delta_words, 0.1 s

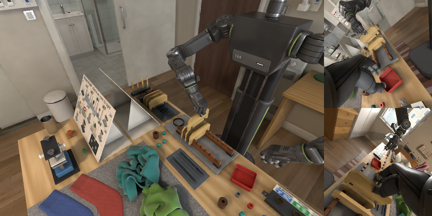R 171 550 606, 2 100 -2, 61 -3 -79, 3, tips 13 30 105, 21 45 106, 5 46 106, -8 36 47, -18 35 43. L 401 574 351, 0 100 -1, 76 0 -65, 24, tips 13 -21 104, 20 -58 106, 5 -57 105, -8 -34 55, -18 -32 50. Base. Camera 734, -1 65 76, 100 2 0

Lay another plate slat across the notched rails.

R right 27 down 18 near 37 tipaway 0 close 3t502516493i497491496m499492496r500500500l500500500 L right 0 tipaway 0 open 1t500500500m500500500l500500500 B500500500
